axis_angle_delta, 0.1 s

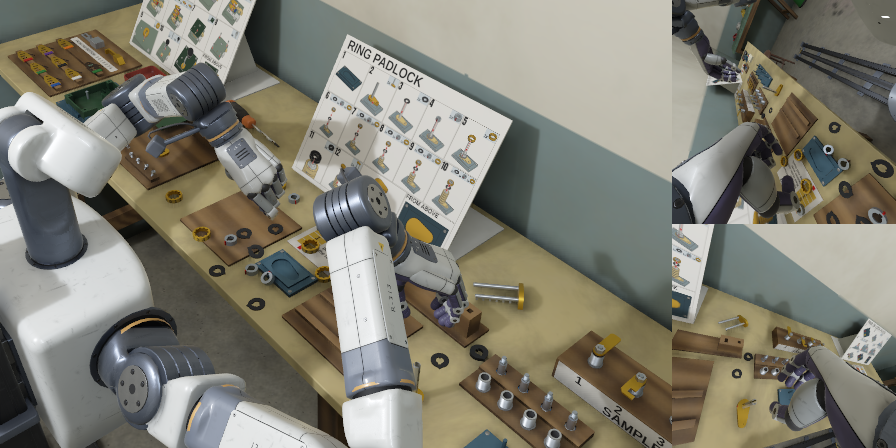R 396 -353 200, 0 0 -100, 87 -50 0, 30, tips 15 24 124, 21 69 125, 4 69 125, -12 70 122, -28 72 109. L 397 15 150, 35 5 -94, 6 99 8, 19, tips 17 -23 106, 17 -71 108, 6 -43 75, -10 -40 66, -22 -39 59. Base. Camera -173 -817 952, 51 57 -64, 76 -65 1

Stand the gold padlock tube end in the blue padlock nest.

right position: 0.0 -0.1 -3.9; rotation: 0.47 0.88 0.05 0.1; thumb: 0.0 0.0 0.0; index: 0.0 0.0 0.0; middle: 0.0 0.0 0.0; ring: 0.0 0.0 0.0; little: 0.0 -0.1 0.0
left position: -0.4 -1.0 -3.4; rotation: 0.24 0.01 -0.97 3.4; thumb: 0.0 0.0 -0.1; index: 0.0 0.0 0.0; middle: 0.0 0.0 0.0; ring: 0.0 0.0 0.1; little: 0.0 0.0 0.0
base: 0.0 0.0 0.0
